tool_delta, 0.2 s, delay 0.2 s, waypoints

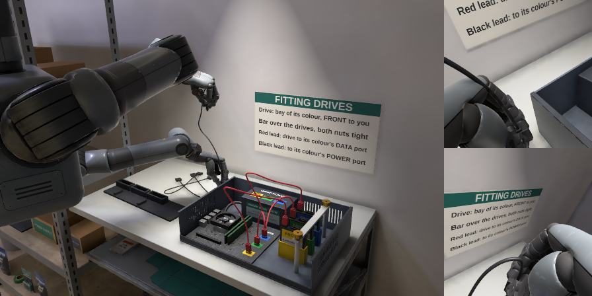R -57 261 1174, 14 94 32, 98 -10 -14, 1, tips 17 38 123, 24 56 124, 6 56 124, -14 43 56. L -22 560 1192, 27 92 -27, -75 2 -66, 1, tips 16 -39 122, 24 -57 124, 6 -56 125, -13 -40 63. Base. Camera 636, -1 34 94, 100 3 0

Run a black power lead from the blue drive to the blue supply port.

R478589521504501486499t508542474i498471483m500478486r500500500 L514503471500500500499t509456471i498523488m500523486r500500497 B500500500
